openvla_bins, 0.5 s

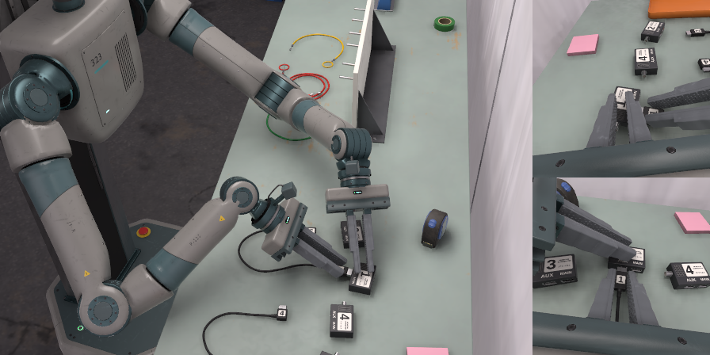R 149 184 1393, 79 58 22, -30 66 -69, 19. L 200 184 1372, 7 98 -19, -100 8 2, 15. Camera 1118, -6 -73 -68

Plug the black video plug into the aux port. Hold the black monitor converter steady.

138 130 125 127 130 126 0 126 128 128 128 128 128 29
